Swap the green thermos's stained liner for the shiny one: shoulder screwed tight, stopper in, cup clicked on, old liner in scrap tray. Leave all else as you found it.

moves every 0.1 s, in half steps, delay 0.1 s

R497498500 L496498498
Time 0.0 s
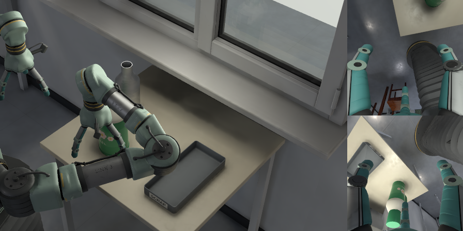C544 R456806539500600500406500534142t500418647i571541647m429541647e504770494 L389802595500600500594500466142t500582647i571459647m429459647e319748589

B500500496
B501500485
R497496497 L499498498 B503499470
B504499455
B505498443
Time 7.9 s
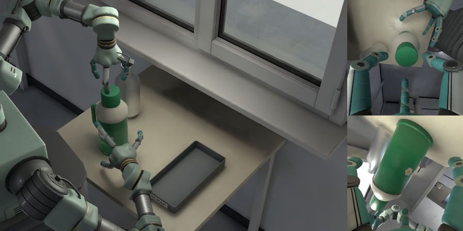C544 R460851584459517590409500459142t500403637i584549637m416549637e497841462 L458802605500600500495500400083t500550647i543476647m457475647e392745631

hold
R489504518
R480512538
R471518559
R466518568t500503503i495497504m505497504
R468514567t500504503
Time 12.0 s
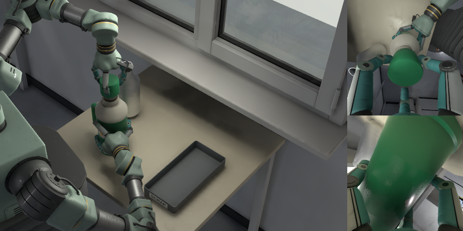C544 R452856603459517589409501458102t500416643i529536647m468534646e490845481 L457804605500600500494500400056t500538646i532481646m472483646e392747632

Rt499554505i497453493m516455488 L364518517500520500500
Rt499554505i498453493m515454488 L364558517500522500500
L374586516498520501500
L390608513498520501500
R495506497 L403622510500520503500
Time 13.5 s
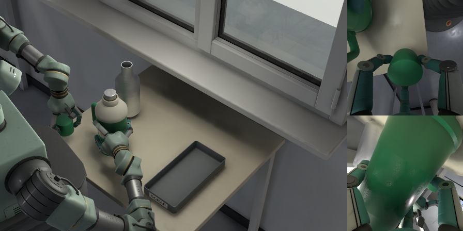C544 R452856603459518590409501459102t500417643i530537648m468534647e490846481 L413862610499600500456499410056t500538646i532481646m472482646e354780641

Rt498553504 L497546497
Rt498553504
Rt498553505
Rt498553505 L500500497
Rt498553505i499455494m519454486
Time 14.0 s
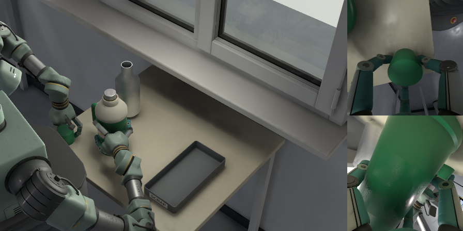C544 R452856603459518590409501459102t500417643i530536648m468534647e490846481 L413873610500600500453500412056t500538646i532481646m472482646e356785640

Rt498553505
Rt498553505 Lt500470488i463523479m536522478
Rt498553505 Lt500489497i486509496m514509495
Rt498553505 L499498498t500501500i500500501m500500501
Rt498553505 L499496498t500502500i501499500m498499500
Rt498553504m520454485 Lt500502500i502498500m498498500
Rt498553504 L499494498t500503500i503498500m497498500
Rt498553505 L499488498t500509501i508496500m488494500
Rt497553505 L500464497i507497500m489495500
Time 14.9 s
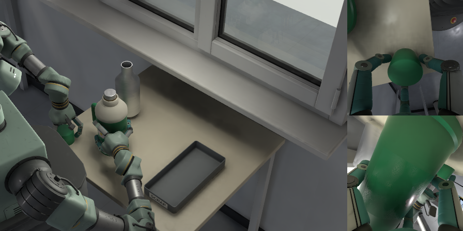C544 R452856603459518590409501459102t500417643i530537648m469534646e490846481 L413873611500600500453500411065t500542646i536478647m468480647e356785640

Rt497553505 L500434497t500504501i505498500
Rt497553505 L502400499500502500500m497499500
Rt497553505m521454485 L502376499t500496500i496502500m504503500e485434497
Rt497553505 L505360496t500488500i490506500m510506500
Rt497553505 L509354495500504500500t500496499i495503499m505503499
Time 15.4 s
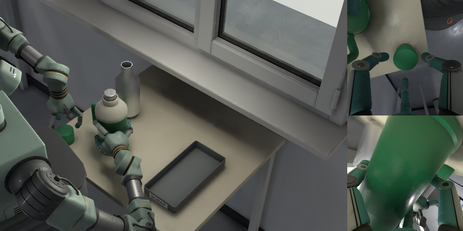C544 R452855603459518590409501459102t500417643i530537648m469534647e490846481 L413858611500600500453500412076t500547647i540477647m460477647e353779640

Rt497553505 L516352494t500498500i498501500m502501500
Rt497553505 L523354493500504500500t500498500i499501500m501501500
Rt497553505 L533356493500504500500t500491499i491505499m509505499
Rt497553505i499456494 L543358492498504501500t500497500i497502500m503501500
Rt497553505 L555362490498504501500t500496499i496503499m505503499
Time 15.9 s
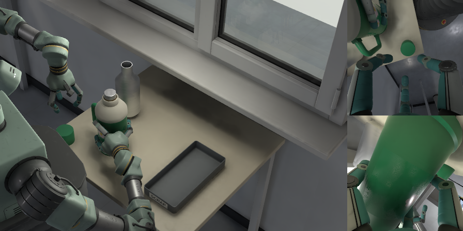C544 R452855603459518590409501459102t500417643i530537648m469534647e490846481 L417830610501600500451501413057t500537646i532482646m469482646e353765640

Rt497553505 L568370487498504501500t500500501i501499501m499499501
Rt497553505 L585382485500504500500
Rt497553505 L601396482500504500500
Rt497553505 L618420481500504500500
Rt497553505 L628444480500504500500
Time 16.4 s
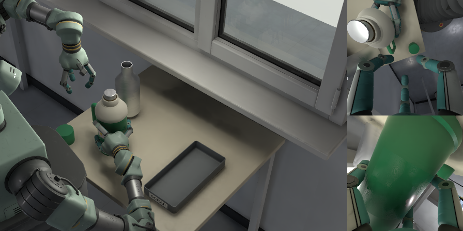C544 R452855603459518590409501459102t500417643i530537648m469534647e489846481 L432807608500600500449500414057t500536647i532481647m469482647e366752638

Rt497553505 L635478479502506499500
Rt497553505 L629508479
Rt497553505 L599536483
Rt497553505 L565552489500502500500t500495500i496503500m504503500
Rt497553505 L532558494t500494500i495503500m505503500
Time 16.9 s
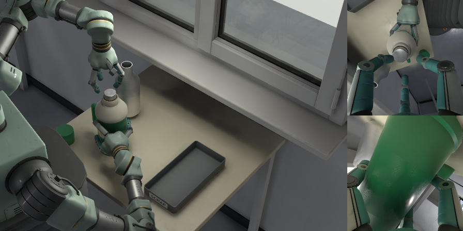C544 R452855603459518590409501459102t500417643i530537648m469534647e489846481 L455806605500600500446500416057t500536647i532481647m469482647e389747633

Rt497553505 L513556497t500494500m505503500
Rt497553505 L503540497t500494500i495503500m505503500
Rt497553505 Lt500494500i495503500m505503500
Rt497553505 Lt500494500i495503500m505503500
Rt497553505 L499500498502500499500t500494500i495503500m505503500
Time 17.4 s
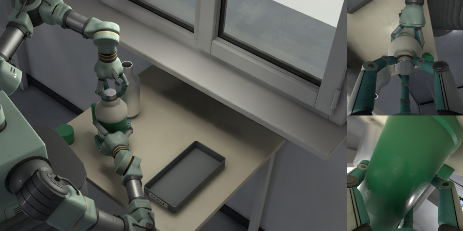C544 R452855603460518590409501459102t500417643i530537648m469534647e489846481 L458814604500600500446500416039t500527647i525486647m476486647e394752633

Rt497553505 Lt500496498i496503498m505503498
Rt497554505 Lt500490496i488507495m512507495
Rt497554505 Lt500485493i481511490m519511490
Rt497554505 Lt500484493i480511490m520512490
Rt497554505 L499498498
Rt497554505
Rt497554505 L499494498
